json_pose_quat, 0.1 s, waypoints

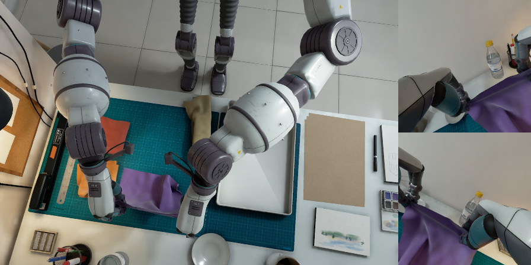R 911 -152 138, 11 18 -98, 99 3 12, 0, tips 23 48 154, 30 66 156, 6 60 154. L 921 46 150, 11 -10 -99, -99 0 -11, 0, tips 21 -49 154, 31 -64 155, 6 -62 155. Base. Camera 924 78 1038, -29 -3 -96, -14 99 1
{"right": {"position": [0.911, -0.152, 0.138], "rotation": [0.021, -0.690, -0.716, -0.104], "gripper": 0.000, "thumb": [0.023, 0.048, 0.154], "index": [0.030, 0.066, 0.156], "middle": [0.006, 0.060, 0.154]}, "left": {"position": [0.921, 0.046, 0.150], "rotation": [0.004, -0.702, 0.709, -0.073], "gripper": 0.000, "thumb": [0.021, -0.049, 0.154], "index": [0.031, -0.064, 0.155], "middle": [0.006, -0.062, 0.155]}, "base": [0.000, 0.000, 0.000]}

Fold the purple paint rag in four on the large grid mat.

{"right": {"position": [0.922, -0.155, 0.128], "rotation": [0.025, -0.691, -0.716, -0.099], "thumb": [0.023, 0.063, 0.150], "index": [0.029, 0.052, 0.151], "middle": [0.006, 0.059, 0.153]}, "left": {"position": [0.937, 0.049, 0.135], "rotation": [0.007, -0.702, 0.708, -0.076], "gripper": 0.001, "thumb": [0.023, -0.066, 0.148], "index": [0.029, -0.050, 0.151], "middle": [0.006, -0.057, 0.153]}}
